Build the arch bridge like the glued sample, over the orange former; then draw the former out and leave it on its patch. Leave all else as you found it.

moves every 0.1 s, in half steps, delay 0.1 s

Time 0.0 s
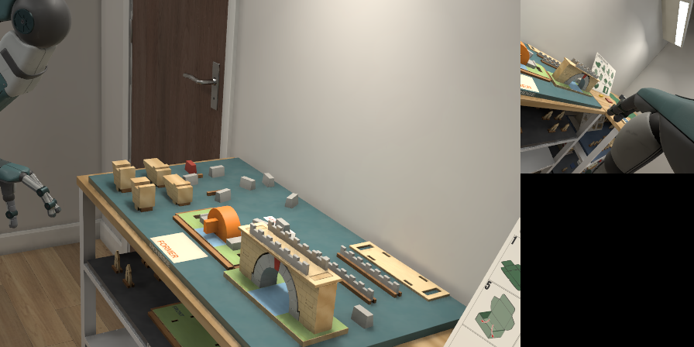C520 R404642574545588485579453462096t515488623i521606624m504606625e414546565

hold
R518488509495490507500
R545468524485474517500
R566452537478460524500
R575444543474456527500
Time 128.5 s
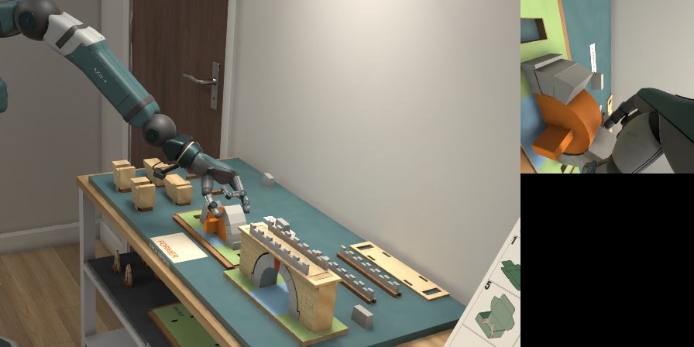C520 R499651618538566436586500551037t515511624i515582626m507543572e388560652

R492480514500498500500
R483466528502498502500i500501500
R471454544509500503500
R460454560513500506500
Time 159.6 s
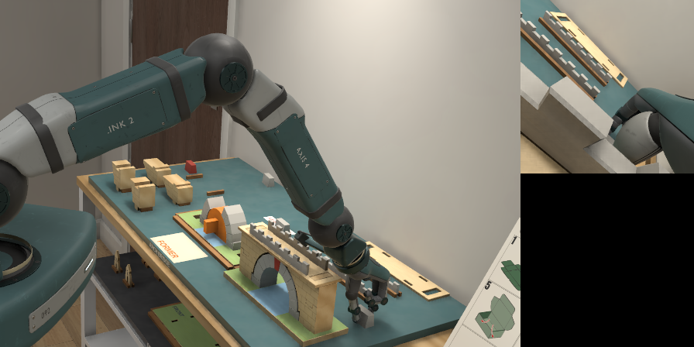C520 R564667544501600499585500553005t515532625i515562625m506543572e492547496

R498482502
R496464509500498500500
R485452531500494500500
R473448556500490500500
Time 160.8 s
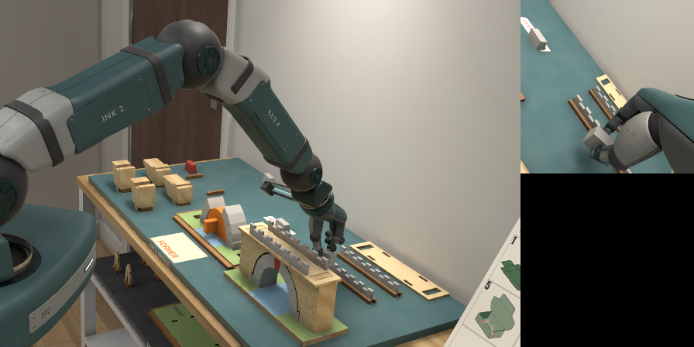C520 R546655581501600499569500572005t515533625i515562626m506543569e480547510

R453500600502484500500
R453502598502486500500
R452506596502486500500
R453514592500486500500
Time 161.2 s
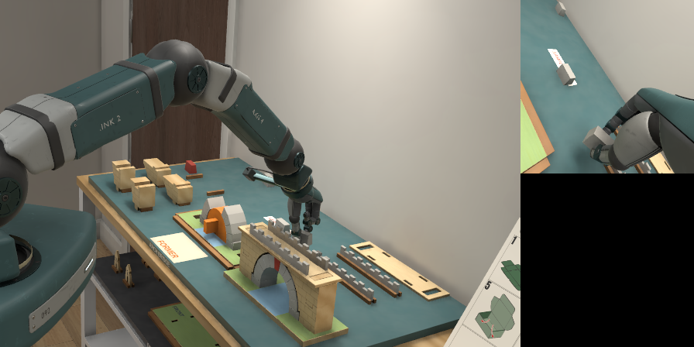C520 R536656603501600499560500580005t515533625i515562626m506543569e475556519

R462528574500490500500
R474538549502494500500
R487536529502496500500
R493532516
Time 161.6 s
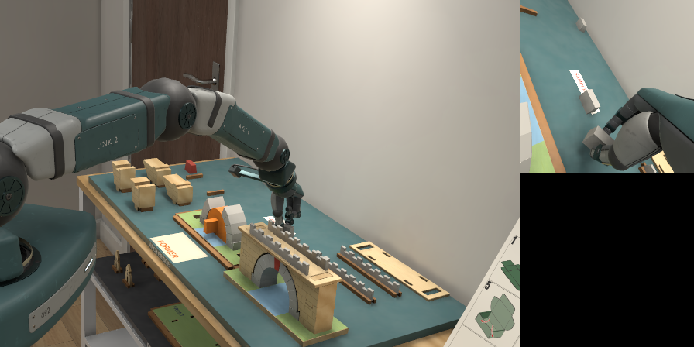C520 R528661619501600499554501584005t515533625i515562626m506543569e471573525

R495526507
R498518502t500504499i501497499m500500499
R500508500t500501500i500499500
Rt500499500i500501500m500500501
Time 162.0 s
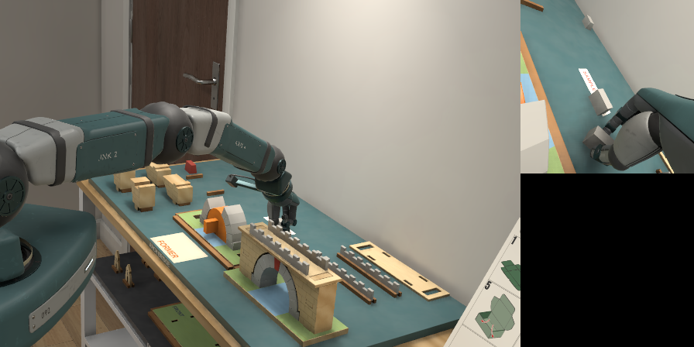C520 R527667621501600499553500585005t515533625i515562626m506543569e470581526

Rt500497500i499503500m500500501
Rt500495500i500505500
Rt500485499i500515499m500500502
Rt500487500i500512500
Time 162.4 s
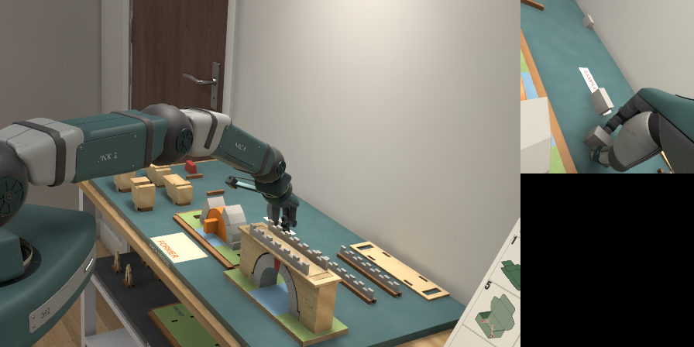C520 R527667621501600499553500585008t515531625i515564626m506543570e470582526

Rt500491500i500508500m500500502
Rt500497500i500501500m500500503
hold
hold
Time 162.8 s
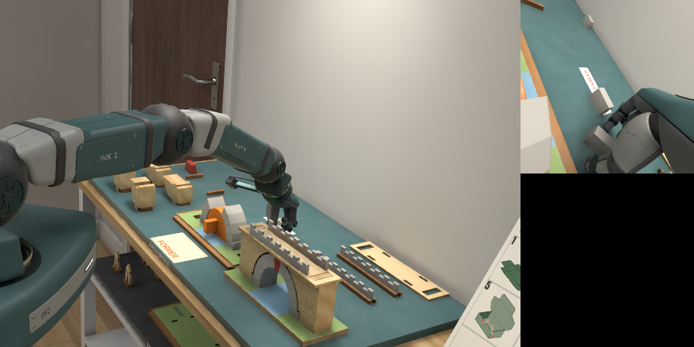C520 R527667621501600499553500585026t515518625i515576626m506543573e470582526

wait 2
R500480500t500497500i500503500
R498460498502502500500
R483444487509510504500
R467434473514520512500
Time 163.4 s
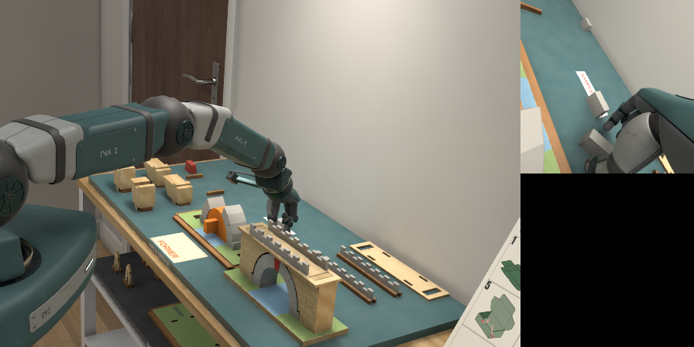C520 R527663621501600500554500584029t515516624i515577625m506543574e470576526

R451428462519528517500
R441428454524532518500
R436428449526532520500
R434428449524532522500
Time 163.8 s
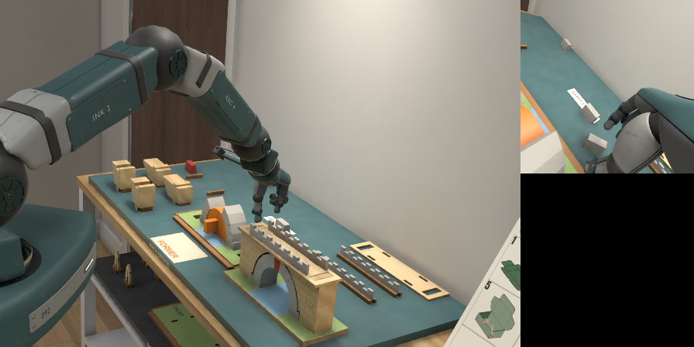C520 R517648614492598516569494572030t515515624i515578625m506543574e466547522

R432428449525530524500
R432430451525528524500
R434430451525528524500
R439434454525526524500
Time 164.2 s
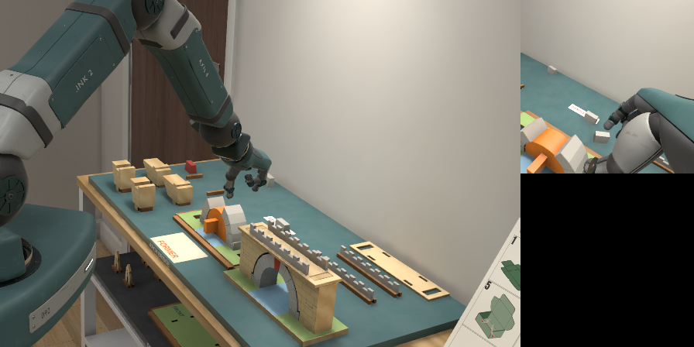C520 R503632604482591538584494553030t515515624i515578625m506543574e458525512

R458458471517516517500
R480486491
hold
hold
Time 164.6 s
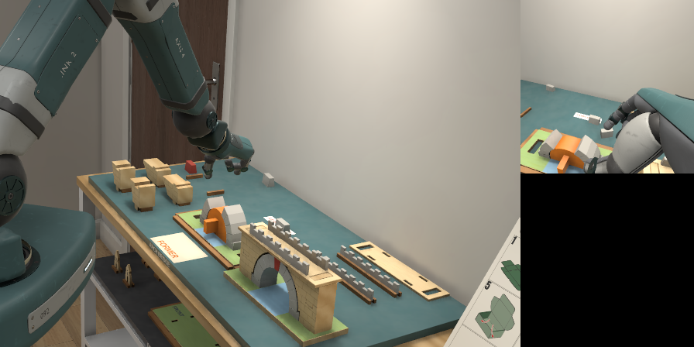C520 R494622598478583552591498542030t515515624i515578625m506543574e452515505

R500498498
R500498498
B500500499
B500500494
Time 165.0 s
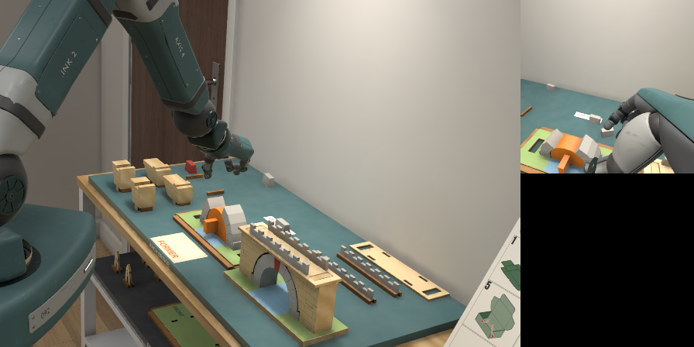C520 R494622598478583551591499542030t515515624i515578625m506543574e452515505

B500500484
B500500473
R502500498 B500500464
R502500498 B500500456
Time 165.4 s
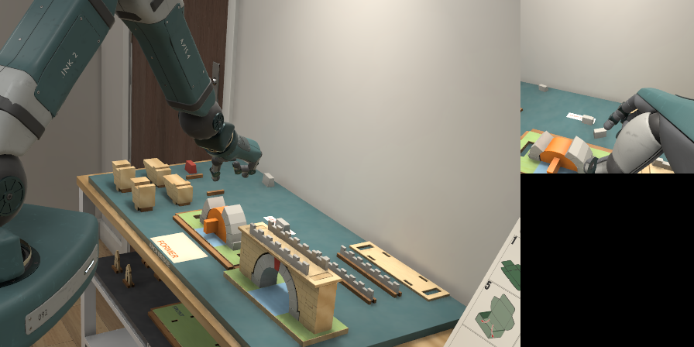C520 R500622594480583552593499538030t515515624i515578625m506543574e454515503

B500500448
R502500500 B500500441
R502500500500500500500 B500500434
R502500498 B500500429
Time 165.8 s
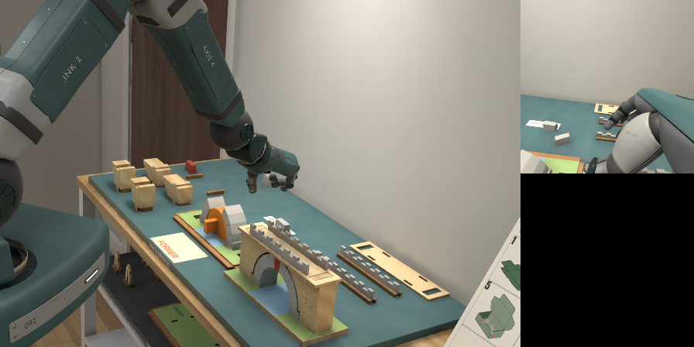C520 R520622578488583555597499523030t515515624i515578625m506543574e461515495

B500500425
B500500423
B500500421
B500500420
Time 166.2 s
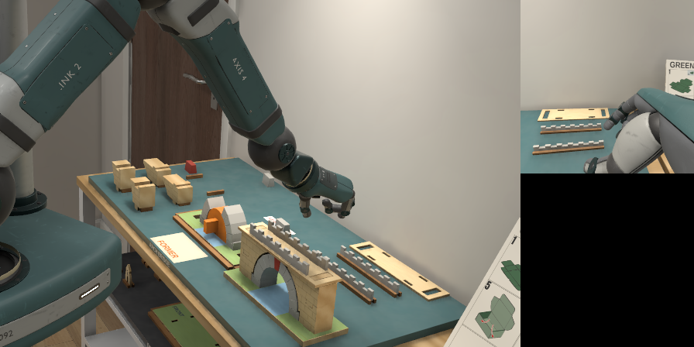C520 R545622550501583556600499501030t515515624i515578625m506543574e468515483

B500500420
B500500421
B500500424
B500500429
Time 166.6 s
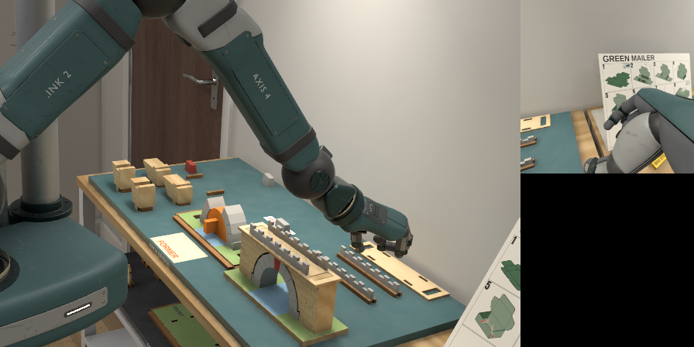C520 R563622515514583554597499476030t515515624i515578625m506543574e473515468

B500500434
B500500440
B500500447
B500500455
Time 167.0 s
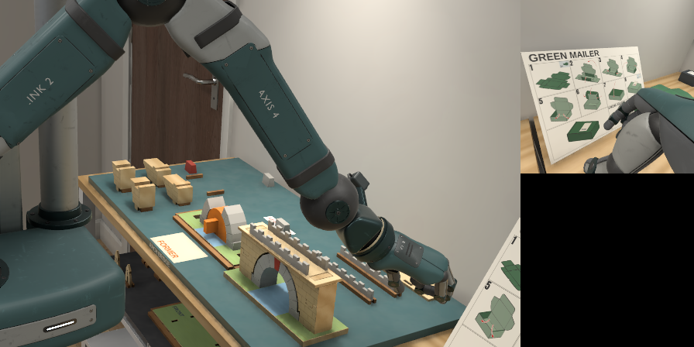C520 R571622486524583550591499459030t515515624i515578625m506543574e473515455

B500500463
R500498502 B500500472
B500500481
R498500502 B500500491
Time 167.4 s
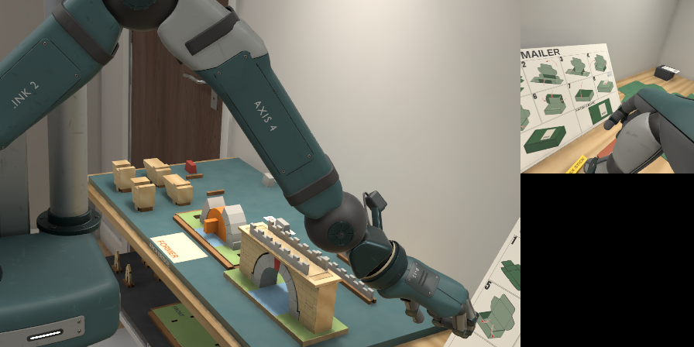C520 R574622463531583547585499447030t515515624i515578625m506543574e473515447

B498500498
B492500501
B485500501
B478500501
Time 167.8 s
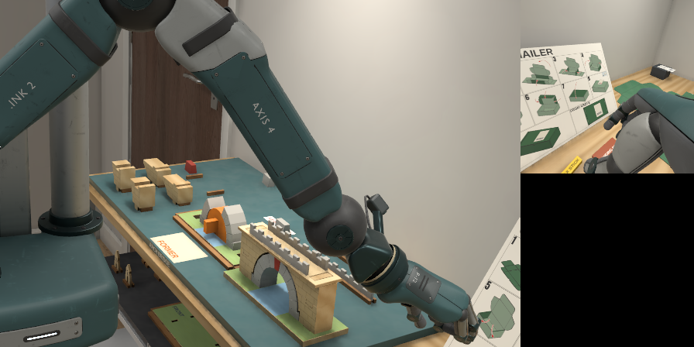C520 R573622462531583546584499446030t515515624i515578625m506543574e472515448

B472500500
B465500500
B459500500
B453500500
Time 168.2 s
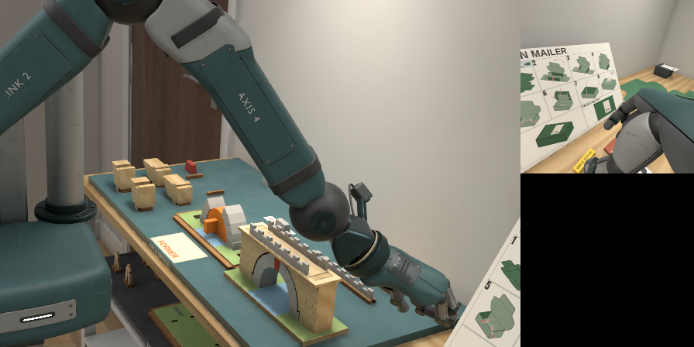C520 R569622473531583546584499446030t515515624i515578625m506543574e467515459

B448500500
B443500500
B439500500
B435500500
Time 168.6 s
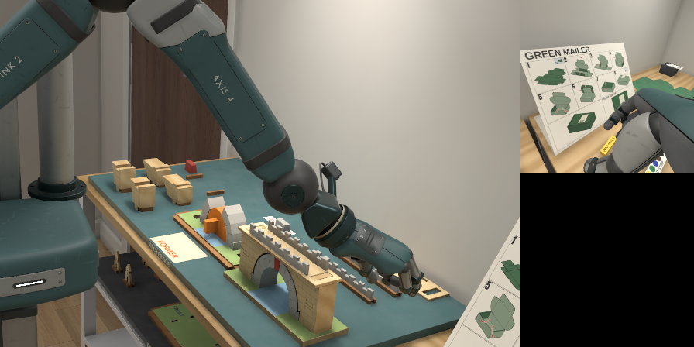C520 R560622494531583546584499446030t515515624i515578625m506543574e459515479

B433500500
B431500500
B429500500
B428500500
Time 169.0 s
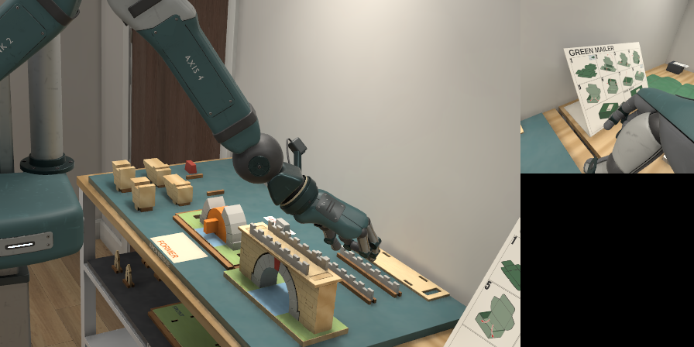C520 R549622521531583546584499446030t515515624i515578625m506543574e448515506

B428500500
B428500500
B430500500
B432500500
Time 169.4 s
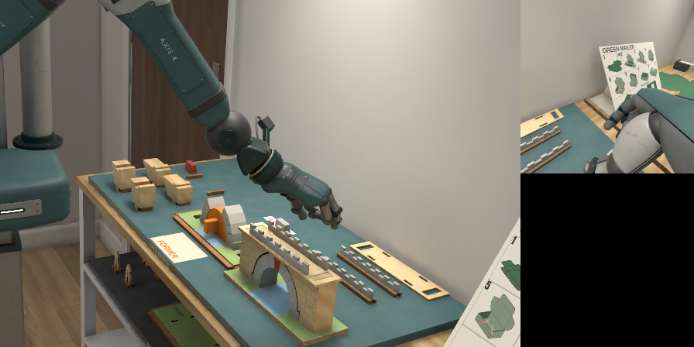C520 R537622550531583546584499446030t515515624i515578625m506543574e436515535

B434500500
B437500500
B441500500
B446500500
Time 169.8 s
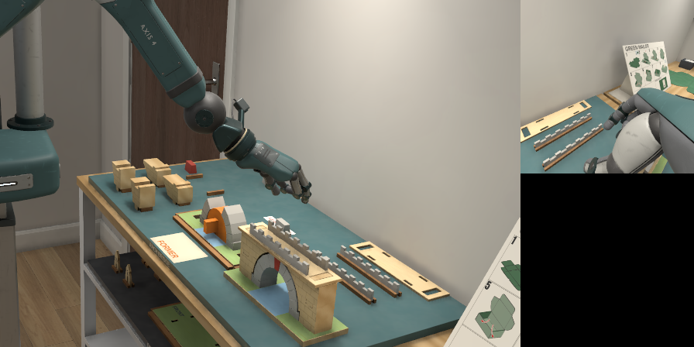C520 R525622577531583546584499446030t515515624i515578625m506543574e425515562

B451500500
B457500500
B462500500
B468500500
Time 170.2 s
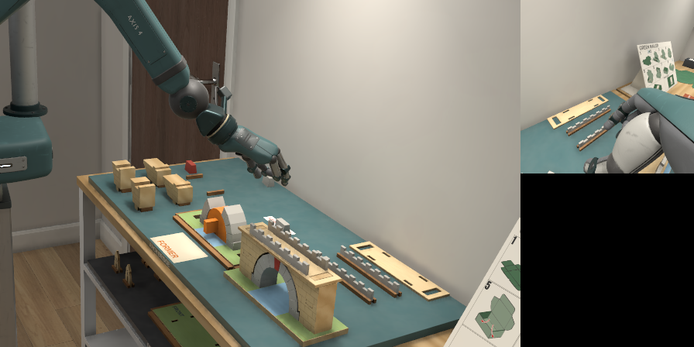C520 R517622597531583546584498446030t515515624i515578625m506543574e416515583

B475500500
B482500500
B489500500
hold
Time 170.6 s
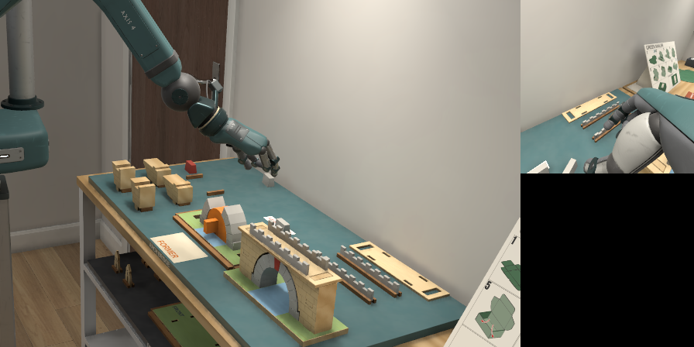C520 R513622608531583546584498446030t515515624i515578625m506543574e412515593

hold
hold
R511532504502500500500
R520566509504502499500
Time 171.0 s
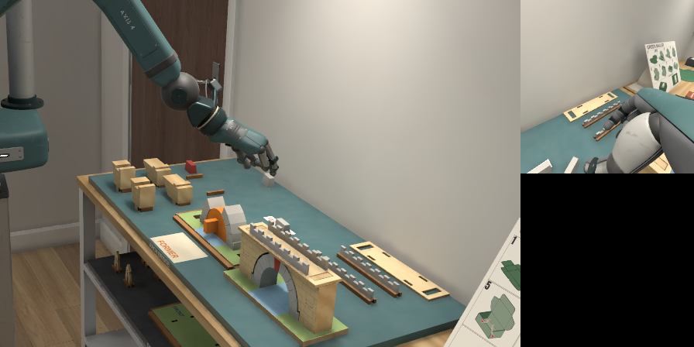C520 R512622608531583546584499446030t515515624i515578625m506543574e411515594

R528588509504502499500
R530594509504502497500
R528594511504502497500
R528590511504502499500
